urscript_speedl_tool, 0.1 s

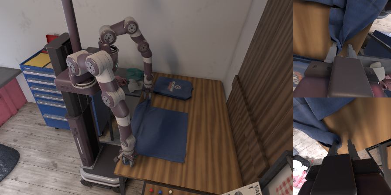R -77 1039 629, -1 100 0, 86 0 -51, 35. L 42 1039 1267, 0 100 0, -98 0 19, 35. Base. Camera 1865, 2 64 77, 100 -3 0

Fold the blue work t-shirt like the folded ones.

speedl(in_tool([-0.008, -0.002, -0.056, 0.00, 0.00, 0.00]), a=5) # right
rq_move(159) # right
speedl(in_tool([-0.009, 0.002, -0.061, 0.00, 0.00, 0.00]), a=5) # left
rq_move(161) # left
set_base([0.000, 0.000, 0.00])
